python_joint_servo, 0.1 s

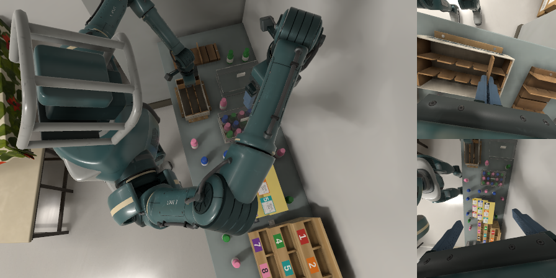R joints 152 20 -125 75 145 -101 126, 426 -136 1399, -1 0 -100, 99 10 -1, 110. L joints 83 52 -124 113 -113 56 -122, 357 240 858, 1 0 -100, 20 98 0, 2. Torso joints 503. Base. Camera 171 -325 1973, 12 25 -96, 89 -46 0
right.servo_j([2.647, 0.351, -2.190, 1.304, 2.538, -1.766, 2.191])
right.gripper.move(0.110)
left.servo_j([1.445, 0.899, -2.169, 1.965, -1.972, 0.974, -2.131])
left.gripper.move(0.002)
torso.move(0.503)
base.move(0.000, 0.000, 0.000)

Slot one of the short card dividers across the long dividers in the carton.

left.servo_j([1.394, 0.872, -2.174, 1.914, -2.004, 0.935, -2.123])
left.gripper.move(0.000)
